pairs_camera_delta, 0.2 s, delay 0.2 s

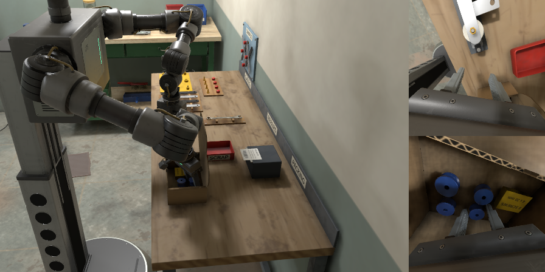R -42 165 1413, 20 75 63, -60 -42 68, 41. L -131 -34 1555, -2 85 52, 92 22 -33, 56. Base. Camera 1742, 1 -86 -52

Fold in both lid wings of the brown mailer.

R: position x=+1 y=-18 z=-12 rotation rx=+0.0 ry=-0.1 rz=+0.0 grip=+5 | L: position x=+0 y=+0 z=+0 | base forward=+0 left=+0 turn_left=+0.0
